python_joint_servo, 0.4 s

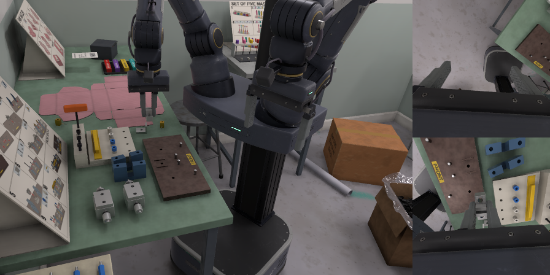R joints -12 30 11 110 -31 52 -11, 411 -97 161, 1 0 -100, 82 -57 1, 18. L joints 4 12 -1 93 -21 74 1, 433 318 287, 0 0 -100, 0 -100 0, 110. Torso joints 538. Base. Camera 993 593 633, -67 -53 -52, -66 75 7
right.servo_j([-0.208, 0.531, 0.192, 1.913, -0.548, 0.913, -0.200])
right.gripper.move(0.018)
left.servo_j([0.074, 0.213, -0.015, 1.622, -0.360, 1.293, 0.009])
left.gripper.move(0.110)
torso.move(0.538)
base.move(0.000, 0.000, 0.000)

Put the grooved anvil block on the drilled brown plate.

right.servo_j([-0.402, 0.771, 0.165, 1.927, -0.644, 0.741, 0.027])
right.gripper.move(0.000)
base.move(0.000, 0.000, 0.001)
